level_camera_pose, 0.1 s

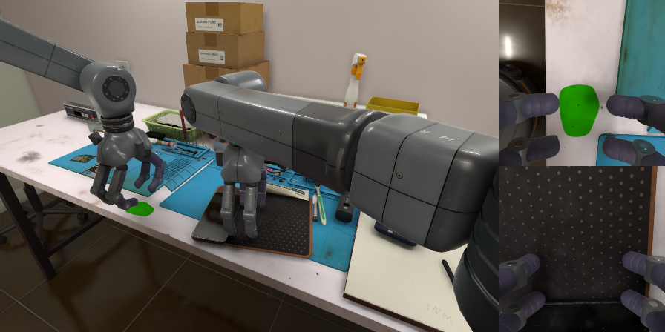R 0 395 470, 6 100 -1, -22 0 -98, 84, tips 22 -52 176, 22 51 176, -22 52 176, -22 -51 176. L -266 391 525, 0 100 0, 41 0 91, 41, tips 22 31 156, 22 -30 156, -22 -30 155, -22 30 155. Camera 422, 0 50 87, 100 -1 0
R500599368506600499478500402084t500500500i500500500m500500500r500500500 L434598381500600500541500591041t500500500i500500500m500500500r500500500

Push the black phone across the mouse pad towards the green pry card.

R499599368505600499479500402084r500501499 L434598381500600500541500591042i500499500m500499500r500501500
